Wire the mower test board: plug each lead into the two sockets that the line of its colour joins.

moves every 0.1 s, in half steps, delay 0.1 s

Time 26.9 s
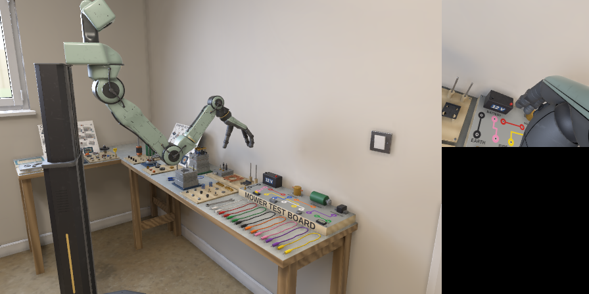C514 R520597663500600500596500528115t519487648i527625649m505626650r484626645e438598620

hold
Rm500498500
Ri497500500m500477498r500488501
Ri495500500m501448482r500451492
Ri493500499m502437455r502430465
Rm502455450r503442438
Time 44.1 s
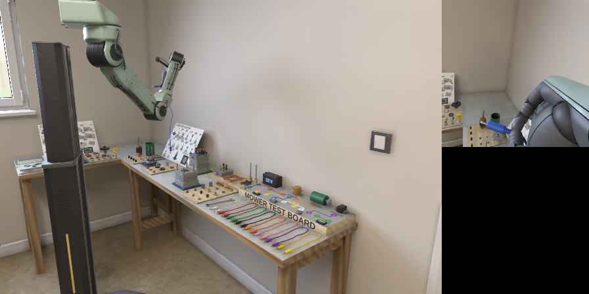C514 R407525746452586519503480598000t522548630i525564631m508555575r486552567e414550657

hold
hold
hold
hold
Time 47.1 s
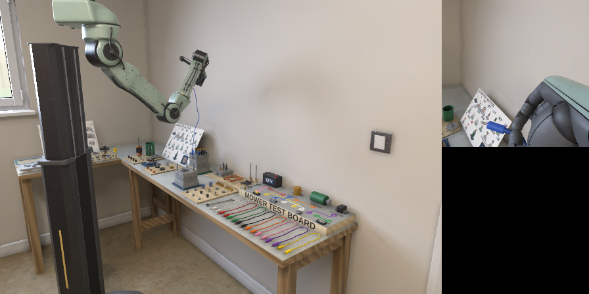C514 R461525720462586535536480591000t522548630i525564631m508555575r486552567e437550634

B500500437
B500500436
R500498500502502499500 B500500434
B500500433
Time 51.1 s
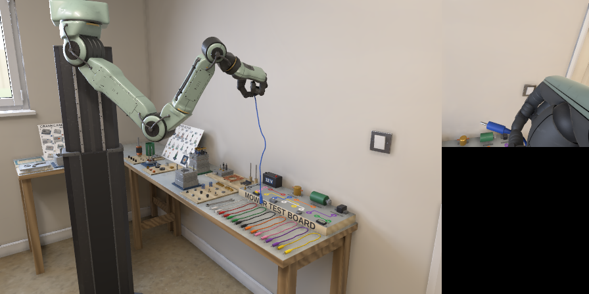C514 R531525555514586550597479509000t522548630i525564631m508555575r486552567e443550537

B504500506
B505500507
B505500507
B505500507
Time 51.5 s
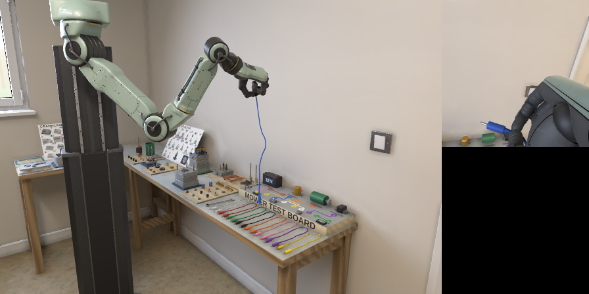C514 R532524556513586550597479511000t522548630i525564631m508555575r486552567e445550536

B505500507
B505500508
B505500508
B505500508
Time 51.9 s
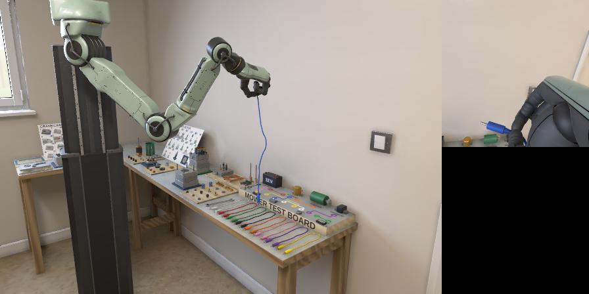C514 R534525558512586550597479513000t522548630i525564631m508555575r486552567e446550536

B506500508
B506500508
B505500508
B505500507
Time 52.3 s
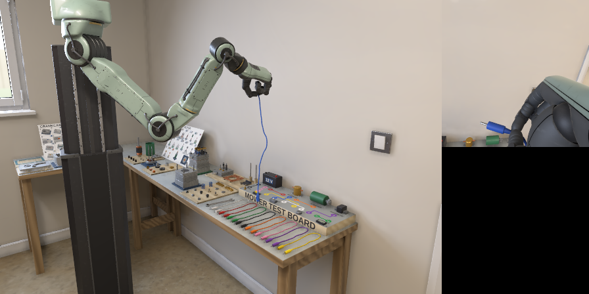C514 R535525560510586551597479515000t522548630i525564631m508555575r486552567e448550536

B505500507
B505500507
B504500507
B504500506
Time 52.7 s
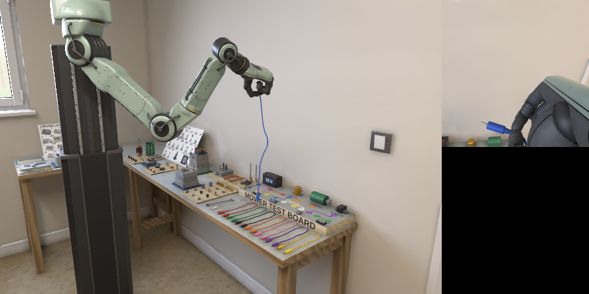C514 R537525562509586551596479518000t522548630i525564631m508555575r486552567e450550536

B504500506
B504500506
B504500505
B503500504
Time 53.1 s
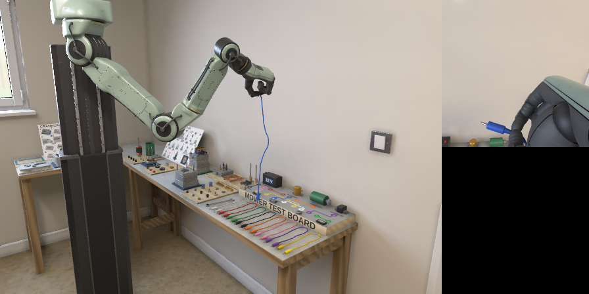C514 R538525563508586551596479519000t522548630i525564631m508555575r486552567e452550536

B503500504
B502500504
B502500503
B502500502
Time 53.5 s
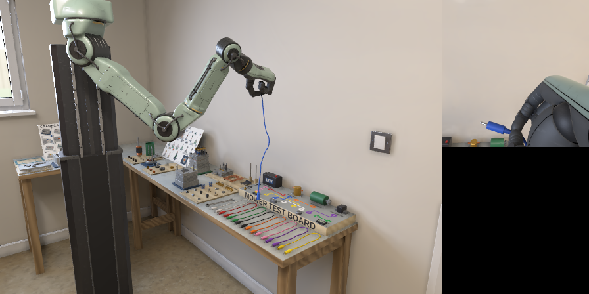C514 R538525564508586551596479520000t522548630i525564631m508555575r486552567e453550536

B501500502
hold
hold
B501500501
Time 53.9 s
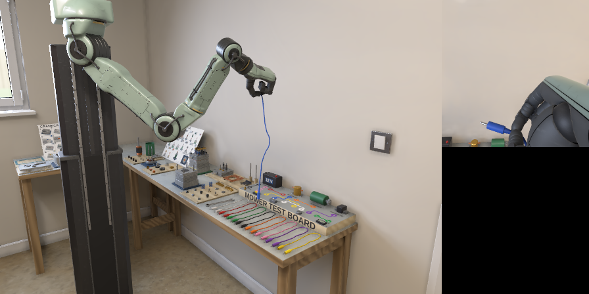C514 R538525565508586551596479521000t522548630i525564631m508555575r486552567e453550536

B502500502
B504500505
B505500507
B506500509
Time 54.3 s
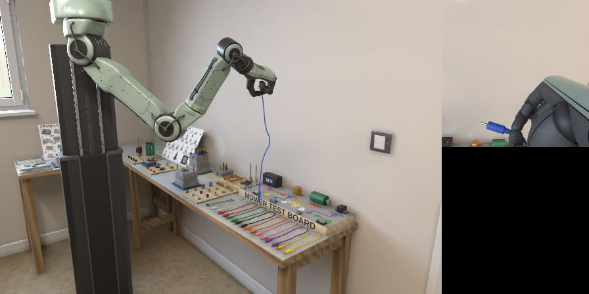C514 R539524566507586551595479522000t522548630i525564631m508555575r486552567e454550536

B507500511
B509500513
B509500514
B510500514
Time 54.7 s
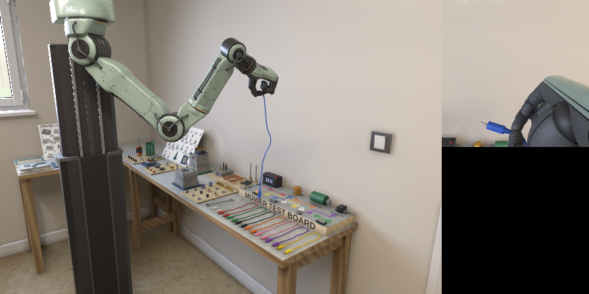C514 R541524569505586551594479525000t522548630i525564631m508555575r486552567e457550536

B510500514
B510500515
B509500515
B509500514
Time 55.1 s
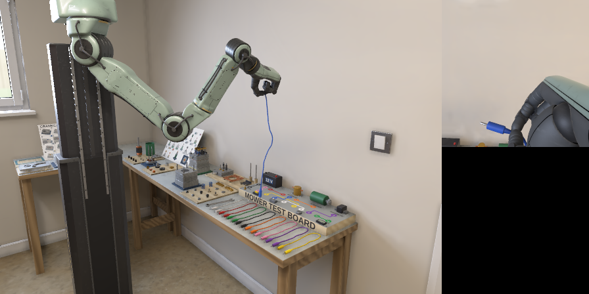C514 R543525573503586552593479530000t522548630i525564631m508555575r486552567e461550536

B509500512
B508500511
B507500510
B505500508
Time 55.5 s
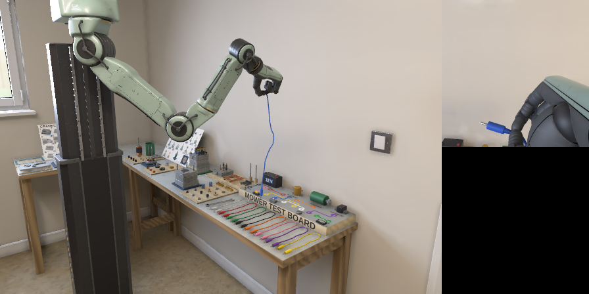C514 R545525576501586552592479533000t522548630i525564631m508555575r486552567e464550537

B504500505
B502500503
hold
B501500501
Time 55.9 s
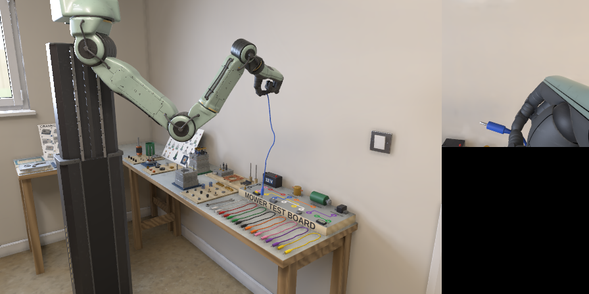C514 R545525578500586552592479534000t522548630i525564631m508555575r486552567e465550537

B502500503
B504500506
B506500508
B507500510
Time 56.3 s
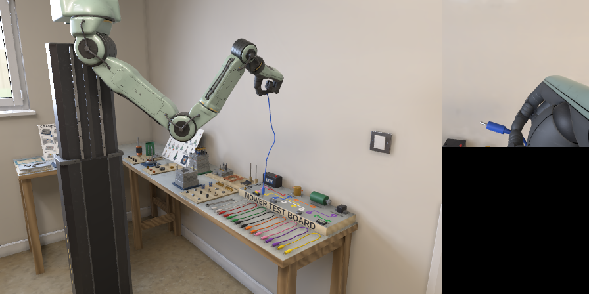C514 R546524579499586552591479535000t522548630i525564631m508555575r486552567e466550537

B507500512
B508500513
B510500514
B510500514
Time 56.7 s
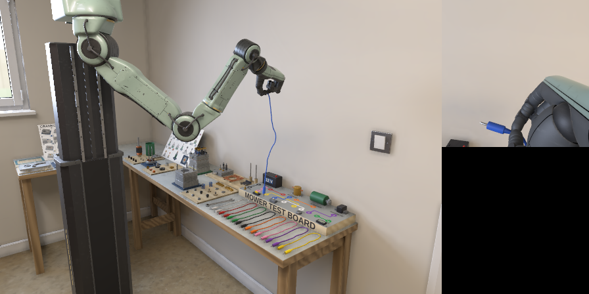C514 R547524583497586552590479539000t522548630i525564631m508555575r486552567e469550538

B510500515
B510500515
B510500515
B509500513
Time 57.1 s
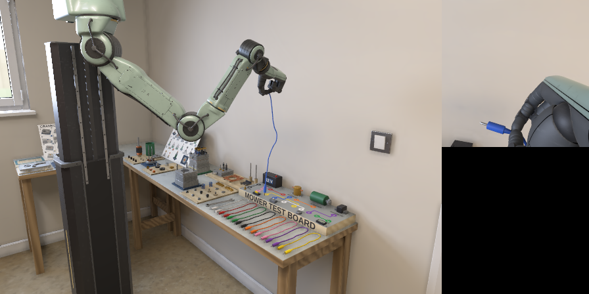C514 R549525587495586552588479543000t522548630i525564631m508555575r486552567e473550539

B508500512
B508500511
B507500510
B505500508
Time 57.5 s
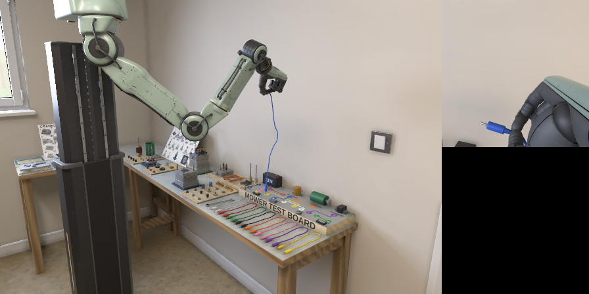C514 R550525590493586551586479546000t522548630i525564631m508555575r486552567e476550539

B503500505
B502500503
hold
B501500501
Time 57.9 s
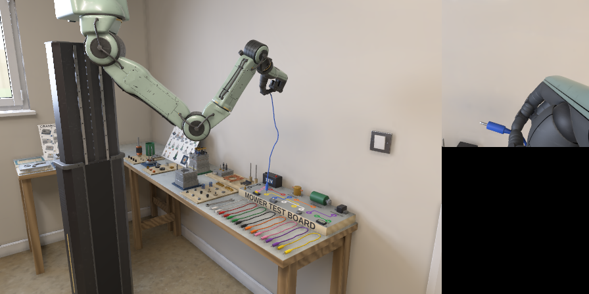C514 R550525592493586551586479547000t522548630i525564631m508555575r486552567e476550540

B503500503
B504500506
B505500508
B507500509
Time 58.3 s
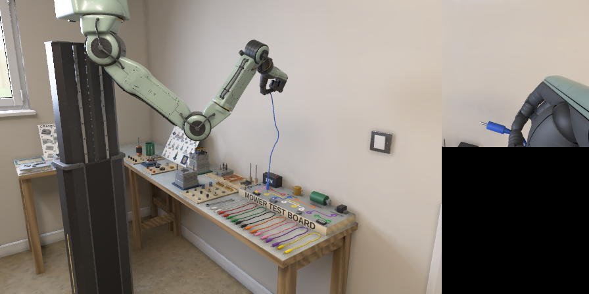C514 R551525593492586551585479548000t522548630i525564631m508555575r486552567e478550540

B508500511
B509500513
B509500514
B510500515
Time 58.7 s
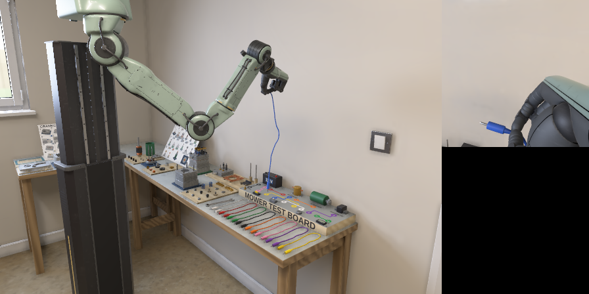C514 R552525597490586551583479552000t522548630i525564631m508555575r486552567e481550541

B510500515
B510500515
B510500514
B509500514
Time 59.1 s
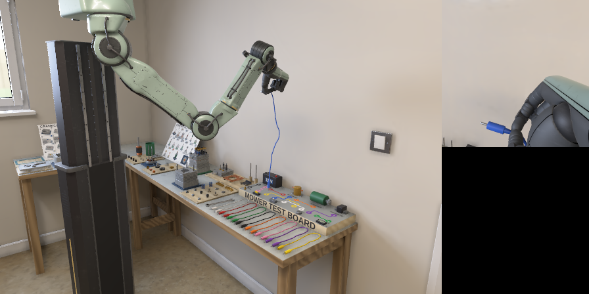C514 R552525601488586550581479555000t522548630i525564631m508555575r486552567e484550542

B508500513
B508500511
B507500509
B505500508
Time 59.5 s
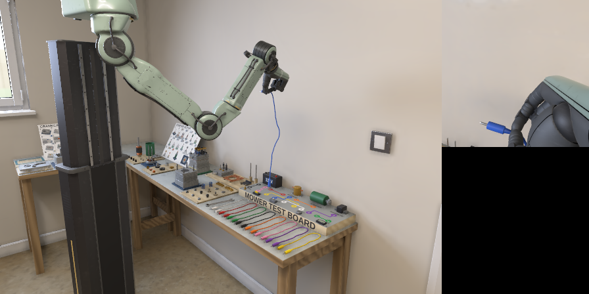C514 R553525605486586550579479558000t522548630i525564631m508555575r486552567e487550543

B504500506
B502500503
hold
B501500501
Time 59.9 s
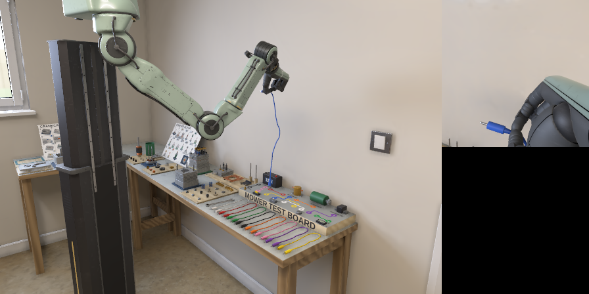C514 R553525606485586550578479559000t522548630i525564631m508555575r486552567e488550544

B503500503
B504500506
B505500508
B507500510
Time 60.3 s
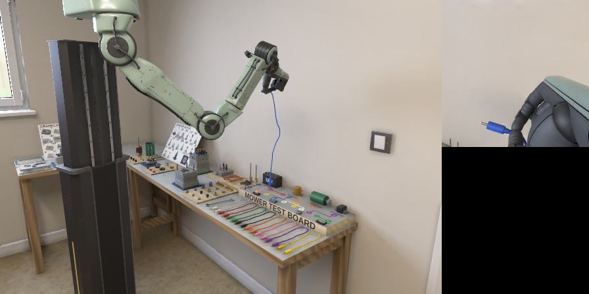C514 R553525607485586549577479560000t522548630i525564631m508555575r486552567e489550545

B508500511
B508500513
B509500514
B510500515
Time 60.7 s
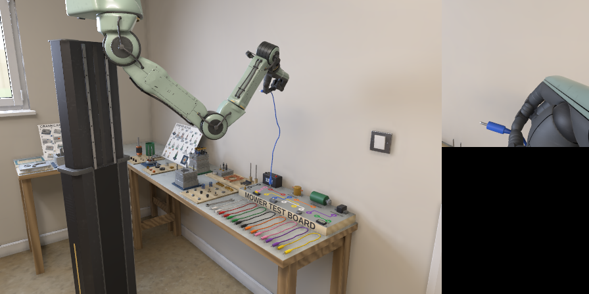C514 R554524611483586549575479563000t522548630i525564631m508555575r486552567e492550546

B510500515
B510500515
B510500514
B510500514
